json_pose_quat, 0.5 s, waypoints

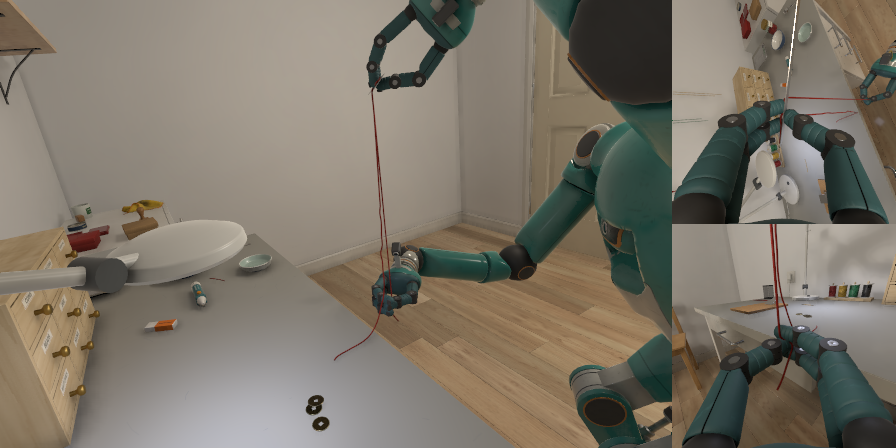R 544 126 29, 3 100 6, 100 -3 0, 0, tips 0 2 141, 12 -2 143, -12 1 144. L 520 146 422, 79 -10 -60, -61 -21 -77, 0, tips 0 6 144, 12 -4 147, -12 -5 146. Camera 418 726 395, 31 -90 -30, -95 -29 -13
{"right": {"position": [0.544, 0.126, 0.029], "rotation": [0.507, -0.490, -0.477, -0.524], "gripper": 0.000, "thumb": [0.000, 0.002, 0.141], "index": [0.012, -0.002, 0.143], "middle": [-0.012, 0.001, 0.144]}, "left": {"position": [0.520, 0.146, 0.422], "rotation": [0.245, -0.683, 0.578, -0.373], "gripper": 0.000, "thumb": [0.000, 0.006, 0.144], "index": [0.012, -0.004, 0.147], "middle": [-0.012, -0.005, 0.146]}}

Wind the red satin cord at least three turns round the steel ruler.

{"right": {"thumb": [0.000, 0.023, 0.126], "index": [0.012, -0.018, 0.133], "middle": [-0.012, -0.018, 0.133]}, "left": {"position": [0.520, 0.146, 0.423], "rotation": [0.244, -0.683, 0.578, -0.374], "thumb": [0.000, -0.022, 0.125], "index": [0.012, 0.020, 0.132], "middle": [-0.012, 0.020, 0.132]}}
